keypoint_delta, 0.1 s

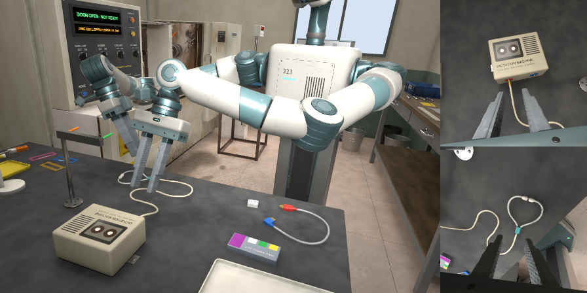R -238 340 811, 42 90 -13, -1 14 99, 44. L -159 330 583, -22 90 -36, -91 -6 40, 35. Base. Camera 442, 2 36 93, 100 -5 0

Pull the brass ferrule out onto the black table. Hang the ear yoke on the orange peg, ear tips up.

R516536492495510517506495518 L489522493516504491518497497 B500500500
